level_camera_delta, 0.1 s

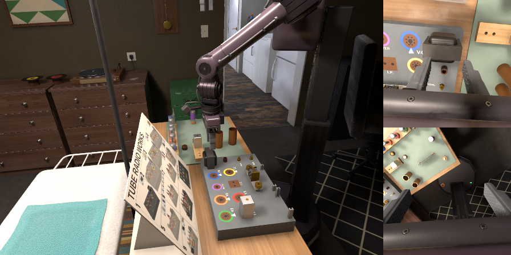R 70 21 1225, 0 100 0, 37 0 93, 110. L 51 458 755, 1 100 0, -11 0 99, 47. Base. Camera 595, -2 46 89, 100 5 0

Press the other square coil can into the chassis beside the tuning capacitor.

R500500500 L480506561500500500500 B500500500
